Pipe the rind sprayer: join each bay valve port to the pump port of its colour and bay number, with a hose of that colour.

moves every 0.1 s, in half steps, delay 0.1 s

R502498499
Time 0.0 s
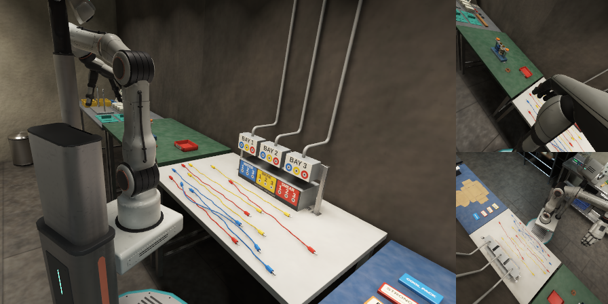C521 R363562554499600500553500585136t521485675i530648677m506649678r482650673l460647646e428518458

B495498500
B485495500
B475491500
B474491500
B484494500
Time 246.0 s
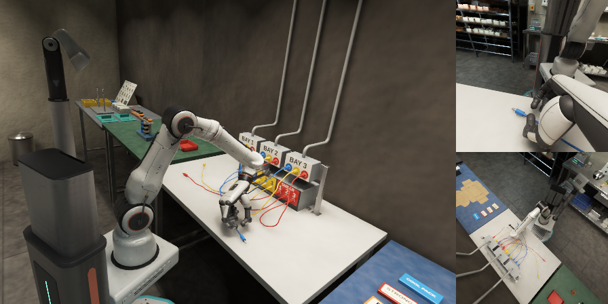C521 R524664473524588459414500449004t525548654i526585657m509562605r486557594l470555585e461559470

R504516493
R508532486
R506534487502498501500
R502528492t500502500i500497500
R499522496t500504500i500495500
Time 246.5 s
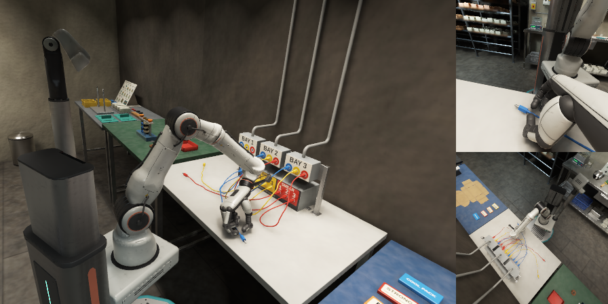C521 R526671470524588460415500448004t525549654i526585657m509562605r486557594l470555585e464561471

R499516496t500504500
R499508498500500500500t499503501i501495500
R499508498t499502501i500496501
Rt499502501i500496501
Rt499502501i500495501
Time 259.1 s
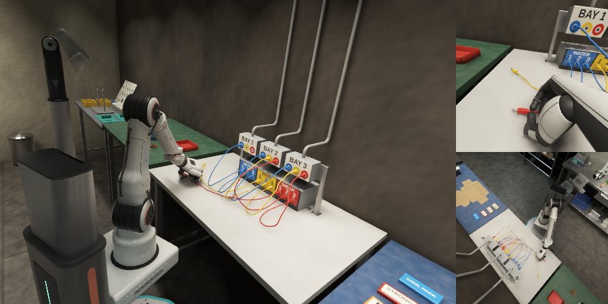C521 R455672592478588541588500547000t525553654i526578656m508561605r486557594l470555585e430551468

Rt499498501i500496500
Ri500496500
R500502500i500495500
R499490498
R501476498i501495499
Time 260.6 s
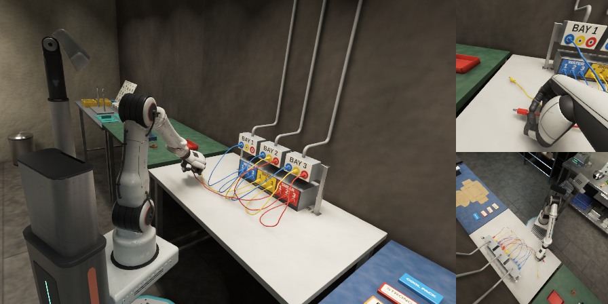C521 R459660592478588541589500546000t525553655i527574657m509562599r486558587l470557579e429550461

R523462492501520498500
R531448488501526496500m500500502
R538440484502530494500
R543434479502534494500r499500501
R548434478502536494500
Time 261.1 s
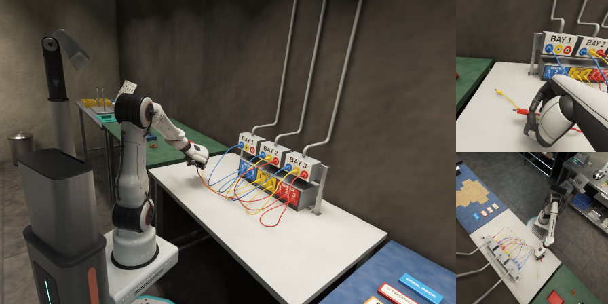C521 R469646588492588547597497522000t525553655i527574657m509562600r486558589l470556580e428549455

R550434479502536494500
R550436479501536496500
R552438480499536496500
R557444481500536494500
R561448484502536494500
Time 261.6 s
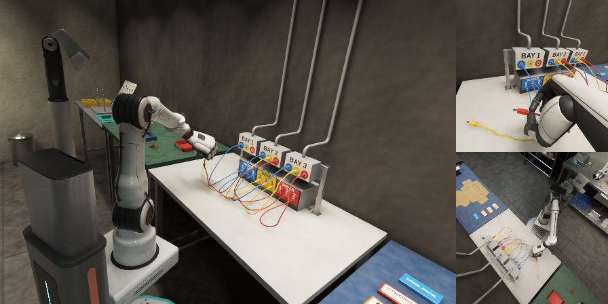C521 R484630583511588547599493489000t525553655i527574657m509562600r486558589l469556581e428549454

R564454487502538494500
R567458490500538494500
R573466492500536494500
R577472493502536494500
R580478496502536494500
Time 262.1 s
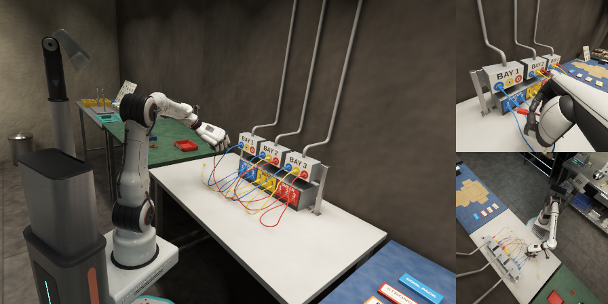C521 R503619580529586541590490457000t525553655i527574657m509562600r486558589l469556581e431551465

R580486498502536494500
R582494499502536492500
R579502502500536492500
R570510504500534494500
R555514504502530494500
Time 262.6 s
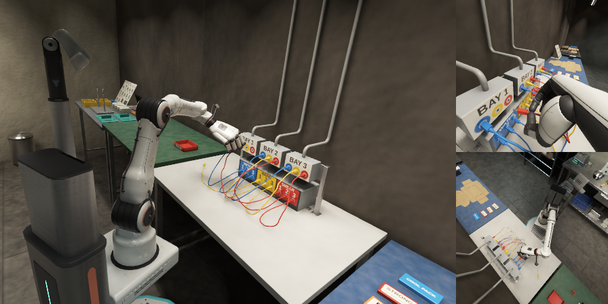C521 R525619580545584529570487430000t525553655i527574657m509562600r486558589l469556581e439557484

R538516505502526494500
R524514505501520496500
R513512504501514496500
hold
R501500498
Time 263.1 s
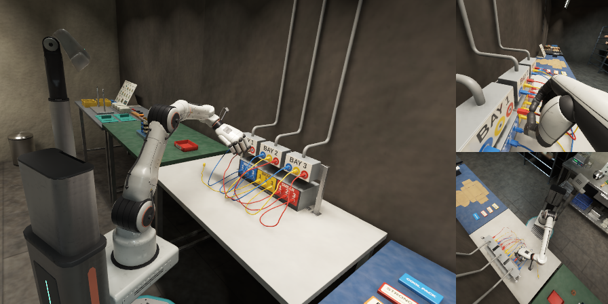C521 R532622581552583522557486419000t525553655i527574657m509562600r486558589l469556581e443564494

hold
hold
R501496502
R503496505
R506496508
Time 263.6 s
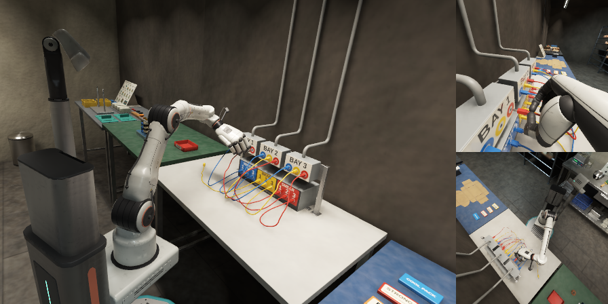C521 R532622581552583522557486419000t525553655i527574657m509562600r486558589l469556581e443564494

R510498507
hold
R502498499
R501496498
hold
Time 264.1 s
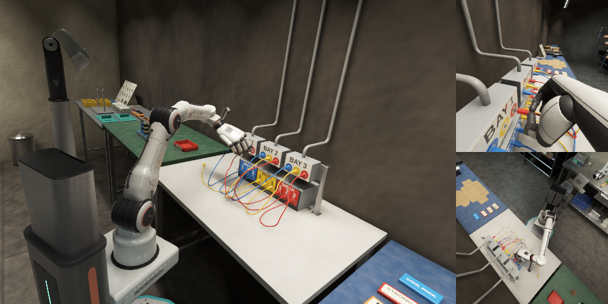C521 R533622583552583522557486419000t525553655i527574657m509562600r486558589l469556581e444565496

hold
R501502498
R504506499
R508506502
R511502505
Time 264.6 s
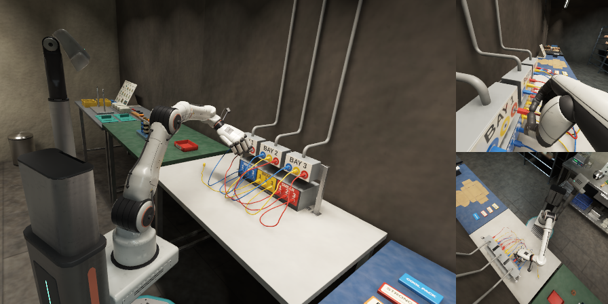C521 R534623583552583522557486419000t524553655i527574657m509562600r486558589l469556581e444566496

R514498510
R517498513t502505498
R521498514i501495498
R524496517
R523500515t502506498i501493497m500500499r500500499
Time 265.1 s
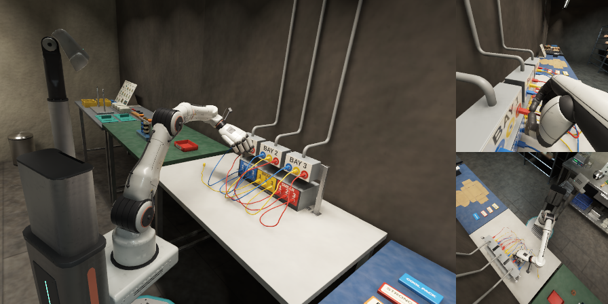C521 R537623585551583522557486419000t523554654i527575656m509562601r486558589l469556581e446568500

Ri501492497l501501499
Rt502507497m500500498
Ri502491496r500500499
R518498511
R512498508t502504498i501495497m500500501r500500501l500500501
R509498505t501498499i499504499m500500503r500500503l500500502
